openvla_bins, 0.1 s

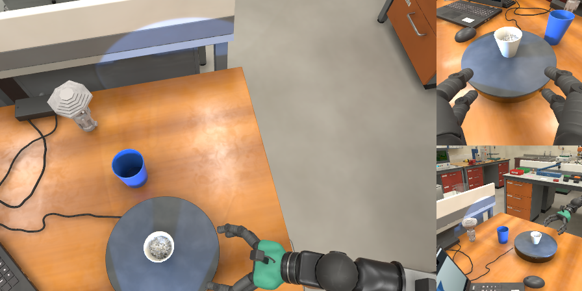R 9 246 800, -84 6 53, 20 -89 41, 100, tips 19 -58 147, 18 58 147, -18 58 147, -18 -58 147. Camera 946, -1 -42 -91

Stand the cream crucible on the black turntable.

done
